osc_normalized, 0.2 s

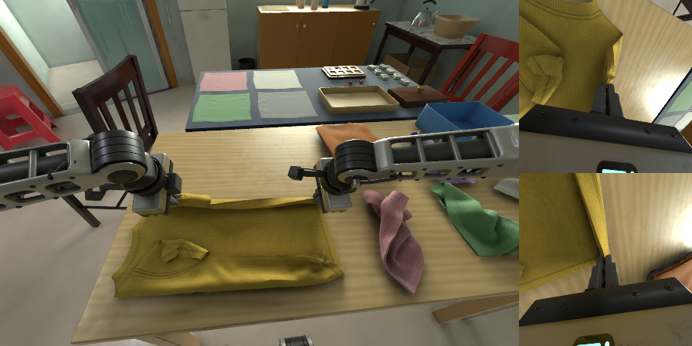R 432 -192 804, 36 -1 -93, 93 -1 36, 4. L 433 163 844, 35 -1 -94, 94 -1 35, 4. Base. Head -6 46. Camera 120 -8 1233, 69 -7 -72, -10 -99 0

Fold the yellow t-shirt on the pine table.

[-0.046, -0.002, -0.016, -0.011, -0.058, -0.001, 1.00, -0.101, 0.002, -0.021, 0.008, -0.065, 0.000, 0.90, 0.000, 0.000, 0.000, 0.000, 0.000]
